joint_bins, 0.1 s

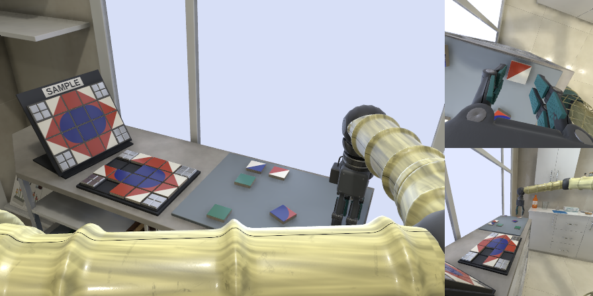R joints 142 84 26 90 -87 -78 -69, 608 -773 68, -1 0 -100, -95 31 0, 57. Torso joints 676. Camera -93 -598 630, 86 13 -50, 15 -99 1

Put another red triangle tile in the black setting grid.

126 128 127 127 129 131 127 129 128
